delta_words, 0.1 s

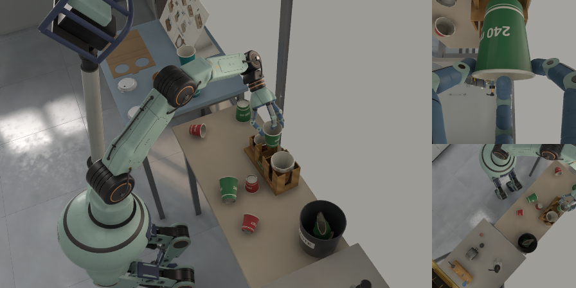R 136 1206 1047, 34 65 -68, 92 -39 8, 46, tips 0 -44 146, 37 22 147, 5 -3 135. Base. Camera 1437, -5 77 63, 100 6 0

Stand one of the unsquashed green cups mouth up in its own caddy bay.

R right 1 down 7 away 1 tipnear 2 ccw 1 close 15t500503500i496496500m500501500 B500500500
